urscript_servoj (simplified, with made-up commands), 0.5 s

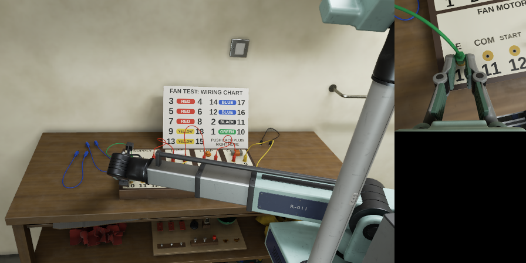R joints -66 86 133 133 -44 -77 83, 502 634 81, 69 -12 -72, -18 -98 0, 14. Torso joints 647. Base. Camera -560 622 884, 85 -18 -49, -16 -98 9
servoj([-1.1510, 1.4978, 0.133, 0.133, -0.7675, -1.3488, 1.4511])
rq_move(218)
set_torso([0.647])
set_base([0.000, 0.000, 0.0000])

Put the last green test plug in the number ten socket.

servoj([-1.1424, 1.4809, 0.135, 0.135, -0.7429, -1.3357, 1.4486])
rq_move(255)
